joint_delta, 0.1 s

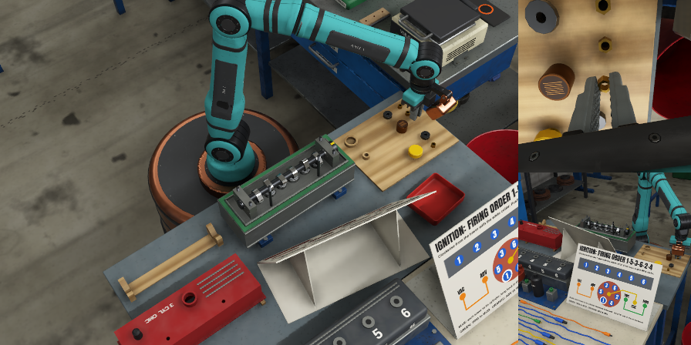R joints -39 3 103 0 74 34, 542 394 44, 0 0 -100, -10 100 0, 12. Camera 1324 -681 1553, -49 31 -81, 61 79 -7

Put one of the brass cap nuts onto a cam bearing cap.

R508487489499524387488
